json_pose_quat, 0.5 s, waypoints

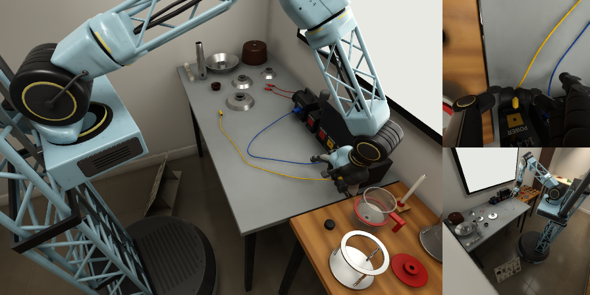R 684 -349 845, 13 26 -96, 25 93 28, 0, tips 0 -15 158, 30 94 177, 0 9 161, -30 94 176. Base. Camera 119 -599 1562, 33 61 -72, 84 -54 -6
{"arm": {"position": [0.684, -0.349, 0.845], "rotation": [0.049, 0.135, 0.980, 0.138], "gripper": 0.000, "thumb": [0.000, -0.015, 0.158], "index": [0.030, 0.094, 0.177], "middle": [0.000, 0.009, 0.161], "ring": [-0.030, 0.094, 0.176]}, "base": [0.000, 0.000, 0.000]}

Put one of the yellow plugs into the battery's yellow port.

{"arm": {"position": [0.718, -0.358, 0.843], "rotation": [0.039, 0.133, 0.981, 0.137], "thumb": [0.000, -0.004, 0.152], "index": [0.030, 0.097, 0.175], "middle": [0.000, -0.007, 0.151], "ring": [-0.030, 0.096, 0.175]}}
